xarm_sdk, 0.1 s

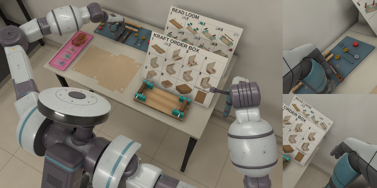R 545 -478 1127, 0 1 -100, 100 0 0, 119, tips 21 -14 152, 30 130 154, 6 130 155. L 867 291 888, -1 -2 -100, -96 27 0, 9, tips 22 -37 153, 24 -79 155, 9 -54 93. Base. Camera -93 -442 2068, 45 28 -85, 47 -88 -5
right.set_servo_cartesian([545.1, -478.1, 1126.6, -179.9, -0.3, 90.0])
right.set_gripper_position(850)
right.move_thumb(21.3, -13.6, 151.9)
right.move_index(29.9, 129.6, 153.6)
right.move_middle(5.7, 130.3, 154.5)
left.set_servo_cartesian([867.0, 290.7, 888.2, 179.7, -1.2, -105.8])
left.set_gripper_position(67)
left.move_thumb(21.5, -36.9, 153.3)
left.move_index(23.5, -79.4, 154.5)
left.move_middle(8.9, -54.0, 93.1)
base.move(0.0, 0.0, 0.0)

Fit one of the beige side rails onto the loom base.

right.set_servo_cartesian([545.5, -478.4, 1126.7, -179.9, -0.4, 90.0])
right.move_thumb(21.2, -13.5, 151.9)
right.move_index(30.0, 129.5, 153.6)
left.set_servo_cartesian([927.3, 317.0, 878.0, 180.0, -0.6, -98.8])
left.set_gripper_position(66)
left.move_thumb(21.4, -36.0, 153.2)
left.move_index(23.4, -79.1, 154.7)
left.move_middle(8.9, -54.1, 92.6)
base.move(0.0, -0.1, 0.0)
